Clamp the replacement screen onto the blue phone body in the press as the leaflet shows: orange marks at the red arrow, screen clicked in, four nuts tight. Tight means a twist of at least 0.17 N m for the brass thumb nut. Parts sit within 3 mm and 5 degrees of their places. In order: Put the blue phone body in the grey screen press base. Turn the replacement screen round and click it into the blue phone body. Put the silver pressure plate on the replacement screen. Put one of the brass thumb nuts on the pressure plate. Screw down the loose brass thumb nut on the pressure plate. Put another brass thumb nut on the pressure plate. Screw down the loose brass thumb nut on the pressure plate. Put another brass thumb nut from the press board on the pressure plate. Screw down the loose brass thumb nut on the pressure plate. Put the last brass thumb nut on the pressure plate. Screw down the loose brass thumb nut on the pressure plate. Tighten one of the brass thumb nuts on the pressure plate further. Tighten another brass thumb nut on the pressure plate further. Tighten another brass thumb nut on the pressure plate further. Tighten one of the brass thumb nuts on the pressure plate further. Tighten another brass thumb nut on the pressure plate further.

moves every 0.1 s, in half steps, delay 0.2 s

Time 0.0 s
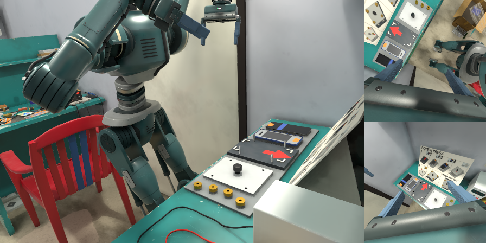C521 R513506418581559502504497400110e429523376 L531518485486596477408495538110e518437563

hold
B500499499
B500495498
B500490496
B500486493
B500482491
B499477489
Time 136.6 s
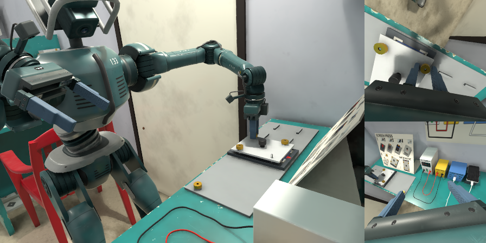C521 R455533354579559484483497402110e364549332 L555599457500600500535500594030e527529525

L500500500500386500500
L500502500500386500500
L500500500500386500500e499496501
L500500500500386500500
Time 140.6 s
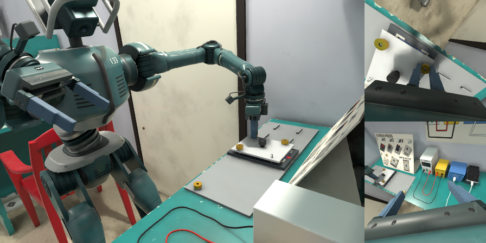C521 R455533354579559484483497402110e363549332 L555599457500600500536499593021e527529525

hold
hold
L500498500
L500486500
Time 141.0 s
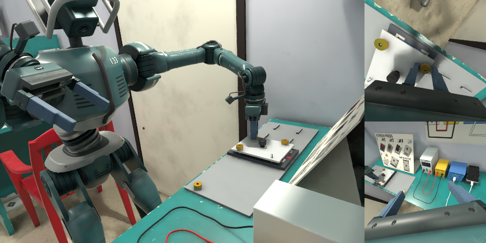C521 R455533354579559484483497402110e363549332 L555599457500600500536499593033e527529525

L497470497500498500504
L481468482500484500500
L462476461500466500500e508484479
L445488439500452500500
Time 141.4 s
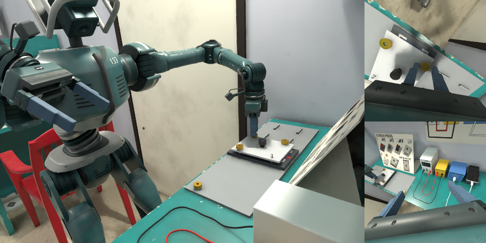C521 R455533354579559484483497402110e363549332 L555595457500600500534500594037e527528525

L433496428499442501500
L426502424499436501500
L425502422500434500500
L425502420500434500500e518490424
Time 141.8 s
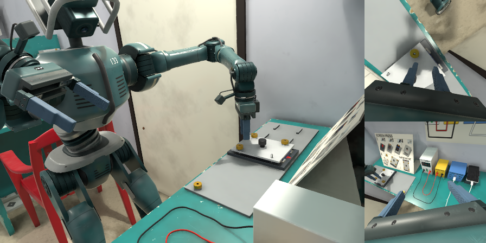C521 R455533354579559484483497402110e364549332 L542593444500600500497500600037e530526518

L426502421499434501500e513484419
L425502422499434501500e509492414
L425502422500434500500e505496412
L426500421500434500500e498494405
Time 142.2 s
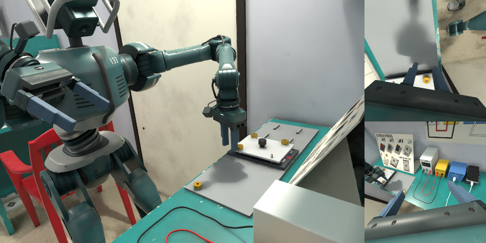C521 R455533354579559484483497402110e363549332 L527594426500600500450500587037e534524501

L428502423499434501500e492496408
L432502427499436501500e486500410
L436502434500442500500e483500418
L449506446500454500500e482500433
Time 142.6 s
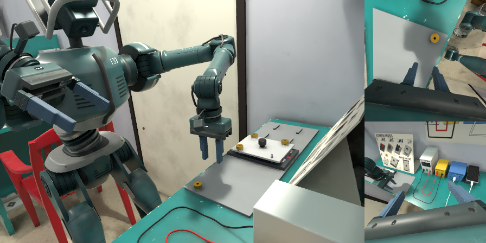C521 R455533354579559484483497402110e364549332 L511594409500600500416500554037e534523481

L461514460500466500500
L479522476500480500500
L492528491
L500522500
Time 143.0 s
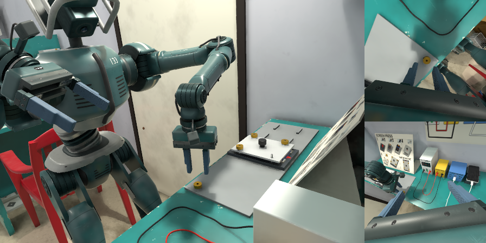C521 R455533354579559484483497402110e363549332 L501596399501600501403500525037e530523466

L501508501497500500500
hold
hold
L499512499
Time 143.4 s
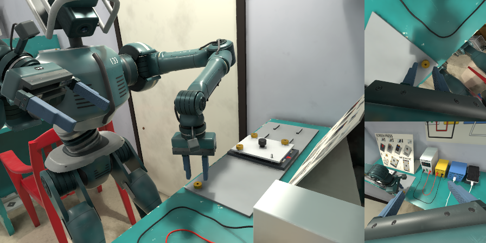C521 R455533354579559484483497402110e363549332 L501600398501600500403501524037e530525464

L499522499
L497524500
L500520500
L500518500
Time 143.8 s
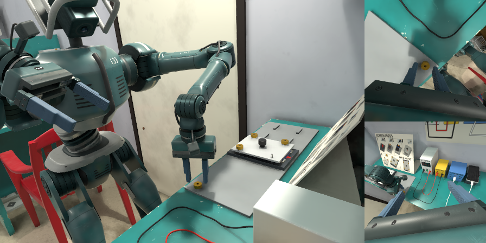C521 R455533354579559484483497402110e363549332 L500602398500600500403501524037e530526464

L500516500
L500510500
hold
hold
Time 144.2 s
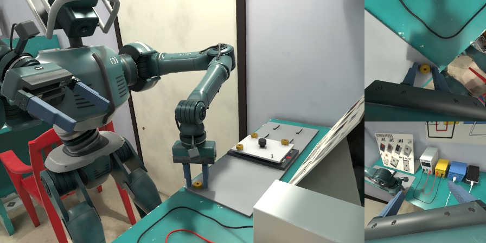C521 R455533354579559484483497402110e363549332 L500606398501600500403501524037e529529463

L500500500500500500478
hold
hold
hold
hold
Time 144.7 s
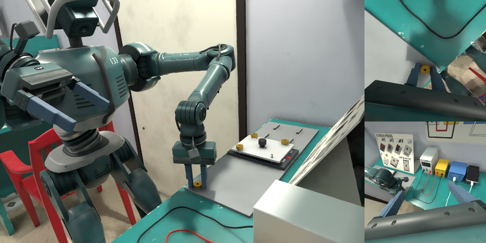C521 R455533354579559484483497402110e363549332 L500606398501600500403501524024e529529463

hold
hold
L500500500500500500490
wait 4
L500482500
L500462500
L504446502500496500500
L508442503503486500500
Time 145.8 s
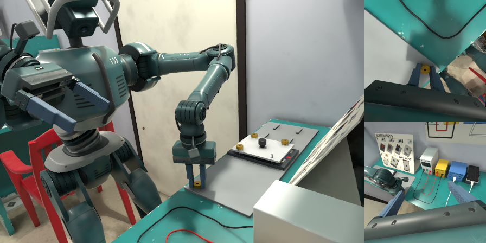C521 R455533354579559484483497402110e363549332 L500605398501600500403501524022e530528464

L524452508501462501500
L539468513500438500500
L553484520500416500500e508486533
L563496522500402500500e508486536
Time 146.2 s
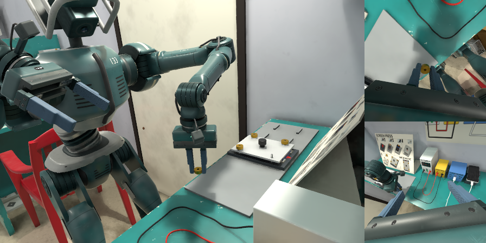C521 R455533354579559484483497402110e363549332 L503594399500600500401500510022e530523467

L565500522500396500500e509498537
L565500522500396500500e508500536
L567500523500396500500e507498534
L567500523500394500500e505496533
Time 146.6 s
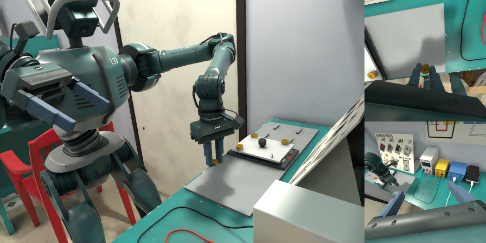C521 R455533354579559484483497401110e363549332 L515592404500600500417500445022e532521475

L567500523501394499500
L565500522501394499500
L565500522500394500500
L565500525500394500500
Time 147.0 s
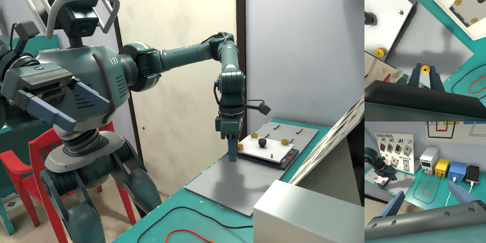C521 R455533354579559484483497402110e363549332 L529592409500600500480500402022e533520482

L565502525500396500500
L565502522500396500500e501498513
L564500520501398499500e500496508
L561498520501404499500e500498506
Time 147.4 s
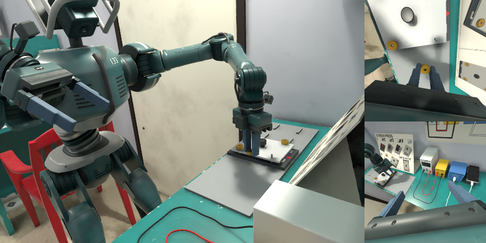C521 R455533354579559484483497402110e363549332 L544592414500600500555500417022e534521487

L549500518500422500500e500498506
L536504513500440500500
L522512507501464499500
L508518503500486500500
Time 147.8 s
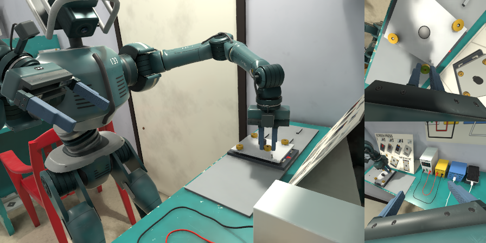C521 R455533354579559484483497402110e364549332 L556592418500600500596500471022e534521488

L501514501
hold
hold
hold
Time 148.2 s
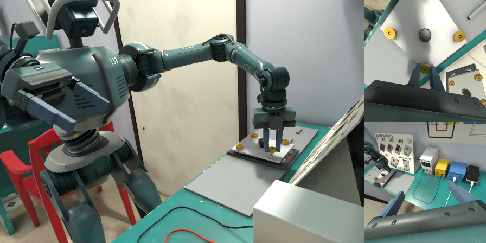C521 R455533354579559484483497402110e364549332 L559595420500600500599500488022e534522488

L499504499500498500500
L499510499
L501512499
L501510499
L500508500
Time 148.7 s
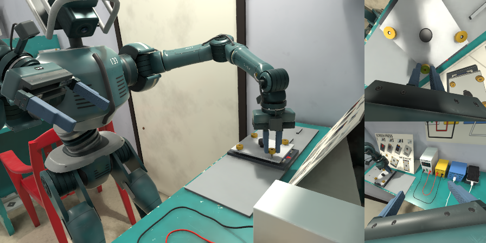C521 R455533354579559484483497402110e364549332 L559596419500600500599500488022e534522487

L500508500500506500500
L500506500500546500500
L501502501501588499500
L501502501500610500500
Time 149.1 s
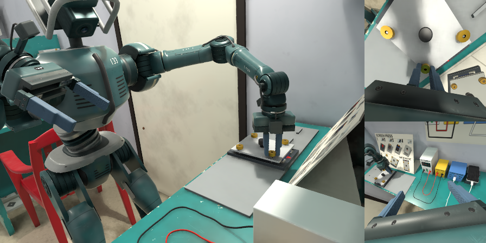C521 R455533354579559484483497402110e364549332 L559598419500600500599500486021e534523487

L501502501500614500500
L501502501500614500500
L503502500500614500500e500500497
L503502500500614500500
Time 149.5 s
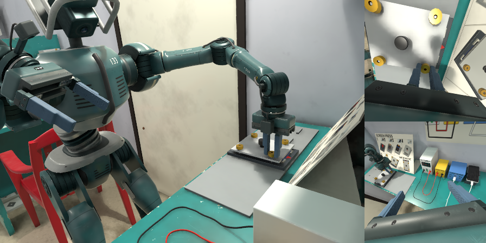C521 R455533354579559484483497402110e364549332 L559598419500600500564500423022e534525487

L503502500499614499500
L503502500499614499500
L501502499500614500500
L501502499500614500500
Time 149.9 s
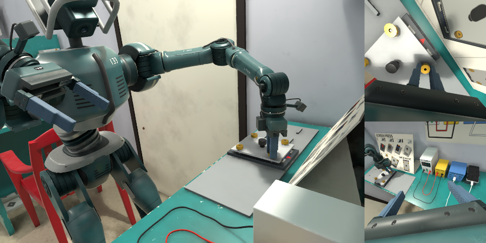C521 R455533354579559484483497402110e364549332 L559598419500600500485500401022e535526488

L501502499499614499500
L501502499500614500500e500502500
L501502499500614500500
L500502497500614500500
